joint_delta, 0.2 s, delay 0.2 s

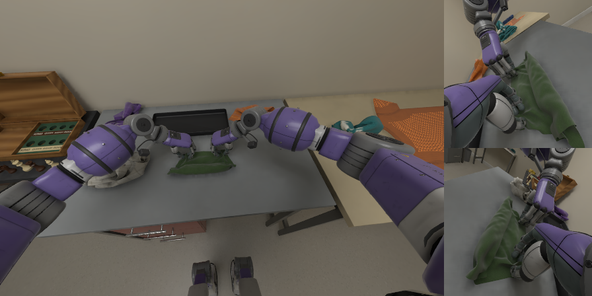R joints 75 33 -75 84 84 -50 -41, 485 -33 815, 0 0 -100, 17 98 0, 12, tips 14 32 124, 24 61 125, 6 58 125, -10 40 66. L joints 62 38 -54 85 82 -62 -52, 485 116 815, 0 0 -100, -18 98 0, 11, tips 15 -33 124, 24 -60 125, 7 -59 125, -10 -40 66. Torso joints 464. Base. Head -5 55. Camera 142 -6 1341, 57 -5 -82, -9 -100 0

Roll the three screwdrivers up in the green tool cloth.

R499495500496498501501488t500506500i500492500m500492500r500500500 L499494498497498502501489t500495500i500508500m500509500r500500500 B500500500
